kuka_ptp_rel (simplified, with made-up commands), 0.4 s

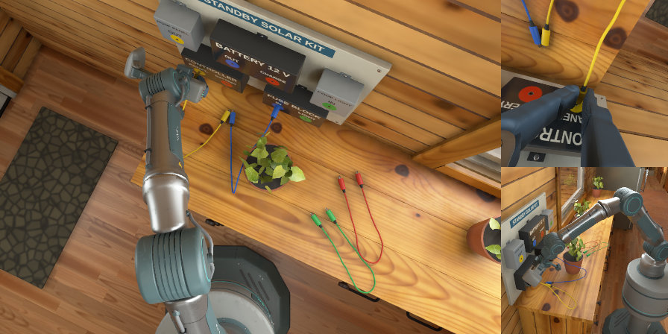R joints -71 36 83 -17 37 44, 303 668 123, 30 32 -90, -63 77 7, 11. Torso joints 35. Base. Camera 254 255 1154, 7 13 -99, 87 -49 0

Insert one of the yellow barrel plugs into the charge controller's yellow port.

PTP_REL {A1 0.70, A2 1.61, A3 -2.86, A4 0.92, A5 1.09, A6 -1.58}
GRIP(0.0)
